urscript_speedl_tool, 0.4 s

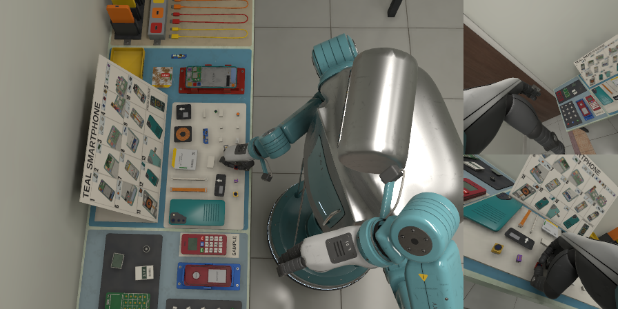R -39 1465 447, -3 99 -12, -96 0 26, 1, tips 18 35 106, 18 58 108, 6 43 74. L 111 813 99, 0 100 0, 97 0 24, 96, tips 15 12 123, 21 -106 124, 4 -106 125. Base. Camera 2296, -3 95 32, 100 4 0

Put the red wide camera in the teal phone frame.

speedl(in_tool([0.001, 0.000, -0.010, 0.00, 0.00, 0.00]), a=5) # right
rq_move(255) # right
set_thumb([0.002, 0.006, -0.002]) # right
set_index([-0.001, -0.001, -0.002]) # right
set_middle([0.000, 0.000, -0.011]) # right
speedl(in_tool([0.000, 0.000, 0.000, 0.00, 0.00, 0.00]), a=5) # left
rq_move(0) # left
set_thumb([0.000, 0.000, 0.000]) # left
set_index([0.000, 0.000, 0.000]) # left
set_middle([0.000, 0.000, 0.000]) # left
set_base([0.000, 0.000, 0.000])
